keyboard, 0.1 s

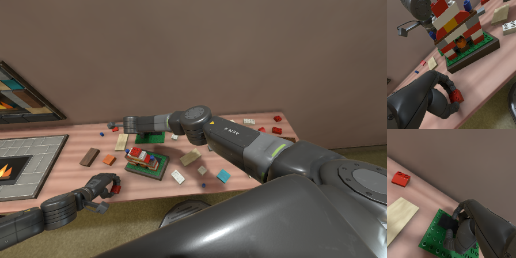R -276 647 445, -4 100 -2, -4 2 100, 16, tips 17 25 107, 17 67 108, 6 45 63, -10 43 56, -22 41 51. L -343 639 144, 0 100 -1, -10 -1 -100, 26, tips 15 -25 124, 24 -67 125, 6 -66 125, -10 -43 56, -22 -42 51. Base. Head -20 54. Camera 664, 0 81 59, 100 0 0

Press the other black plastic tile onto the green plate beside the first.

R> d2 x15 L> x15
